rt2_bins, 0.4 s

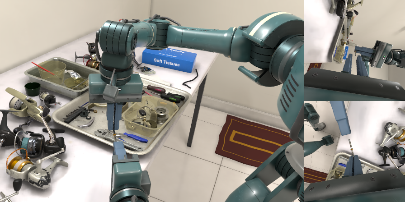R 448 -235 129, 0 -2 -100, 98 -18 0, 2. L 460 -154 116, -17 -98 -1, 0 0 100, 14. Camera 620 299 530, -38 -77 -51, -92 39 10

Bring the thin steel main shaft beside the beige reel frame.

0 128 128 128 128 128 128 254 125 111 131 128 128 128 222
